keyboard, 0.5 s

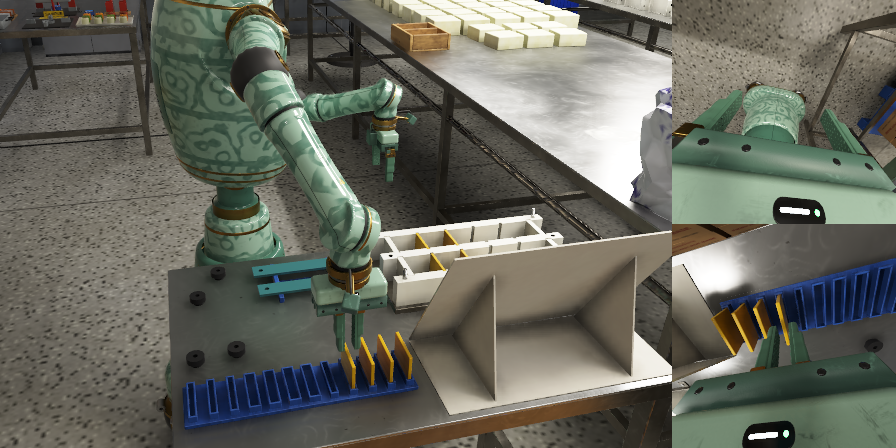R 23 656 827, 0 100 0, -97 0 -24, 15. L 133 709 1655, 0 100 0, 24 0 -97, 110. Base. Camera 1545, 0 47 88, 100 -1 0

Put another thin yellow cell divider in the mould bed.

R> f10
